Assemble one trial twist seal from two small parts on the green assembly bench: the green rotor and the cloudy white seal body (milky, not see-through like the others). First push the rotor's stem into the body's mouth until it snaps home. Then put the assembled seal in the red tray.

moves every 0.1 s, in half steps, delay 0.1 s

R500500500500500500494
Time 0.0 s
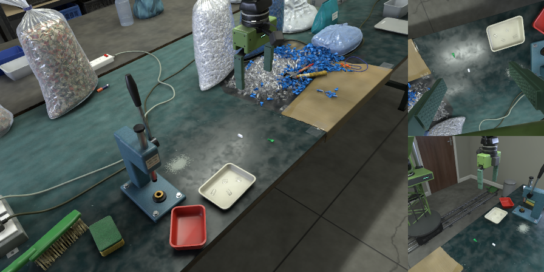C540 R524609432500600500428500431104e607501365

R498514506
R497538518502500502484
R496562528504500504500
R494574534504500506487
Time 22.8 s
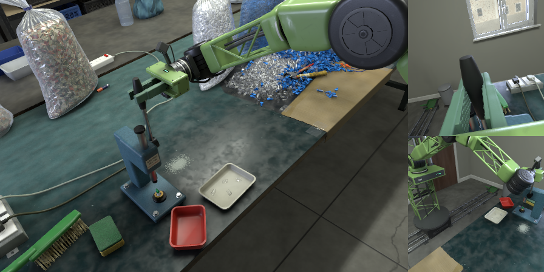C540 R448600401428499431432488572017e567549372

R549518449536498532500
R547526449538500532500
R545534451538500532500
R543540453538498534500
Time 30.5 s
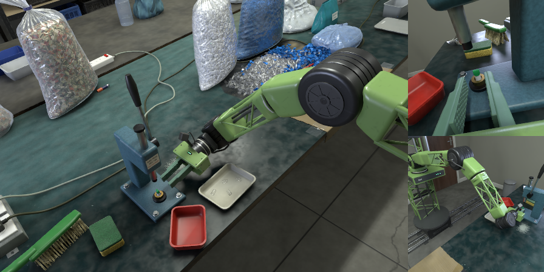C540 R453675401429519432431500572027e560588382

R487500489500500500496
R475502475500500500494
R470504472
R475504475
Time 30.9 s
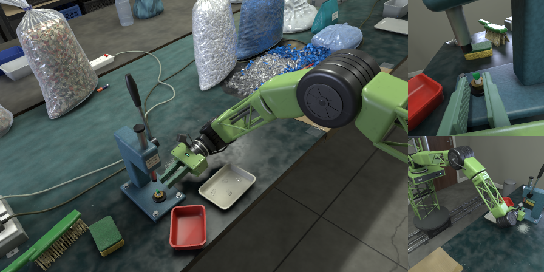C540 R450675398429519432431500572021e557588379

R481502481
R485500487
hold
R498500498500500500497
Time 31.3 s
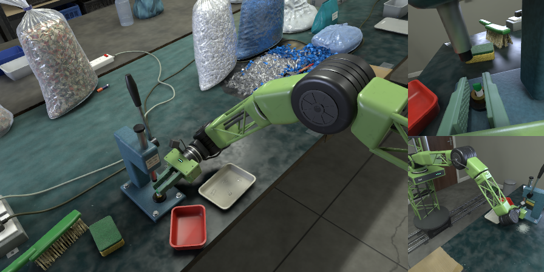C540 R446675394429519432431500572021e555589377

hold
hold
R500500500500500500482
hold
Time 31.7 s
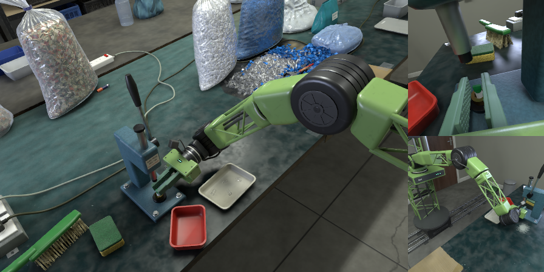C540 R446676394429519432431500572016e555589377

hold
hold
hold
hold
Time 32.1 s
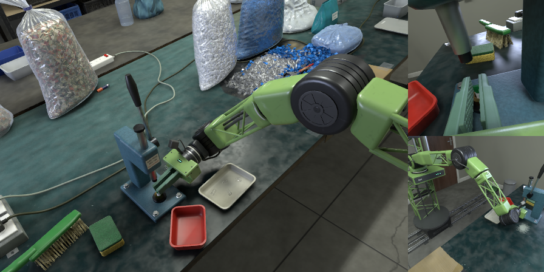C540 R446675394429519432431500572010e555589377

R500492500
R500482500
R502476498
R506476496
R517484487
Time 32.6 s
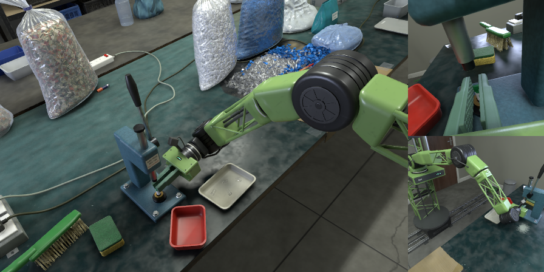C540 R446672394429519432431500572010e555584376

R527490478
R534490472
R538492470
R533494474
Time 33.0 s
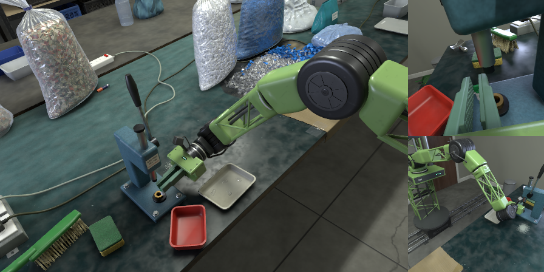C540 R452669389429519432431500572010e557575375

R523496481
R511498489
hold
hold
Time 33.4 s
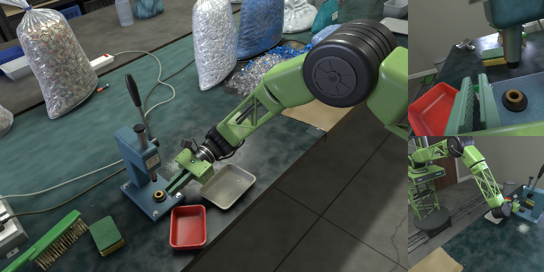C540 R457668386429519432431500572010e558571375

hold
hold
R515502479506500494500
R531502454513500487500
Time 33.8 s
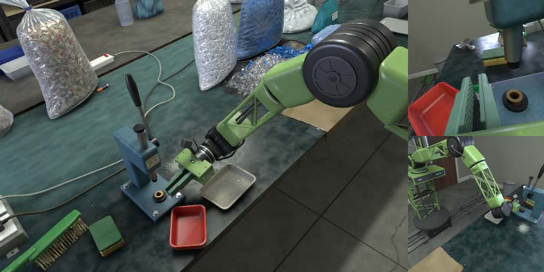C540 R458669384430521432431500572010e559569374

R539500442519500481500
R535508444523500475500
R524510459528498470500
R513510477532498464500
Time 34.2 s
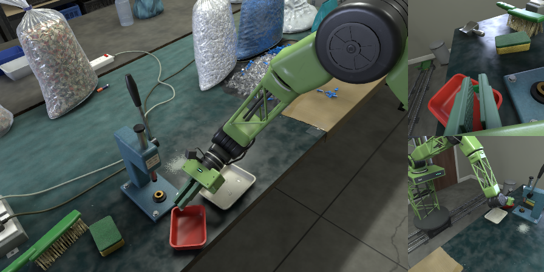C540 R465670373435544438431500572010e560551365

R509514485534498462500
R509512487536500462500
R509512489536500462500
R509512489534500464500
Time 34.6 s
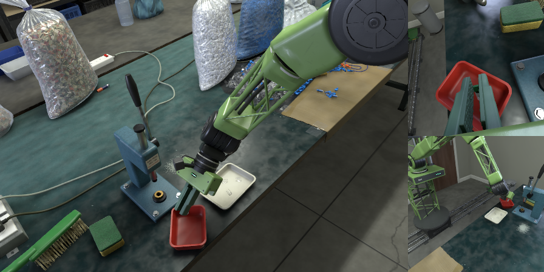C540 R467672370452574453431500572010e558538353

R508516492534500464500
R510514493534500464500
R508516494532500466500
R508516496530500468500
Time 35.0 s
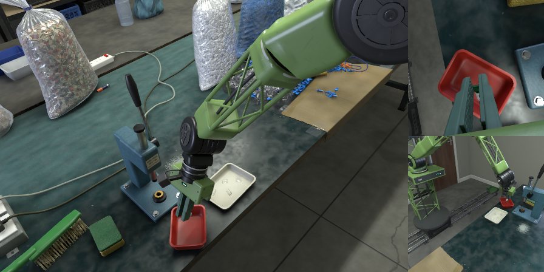C540 R469675369471591472431500572010e554534344

R508524496528500468500
R510538495528500468500
R510548497525500475500
R506548500517500481500
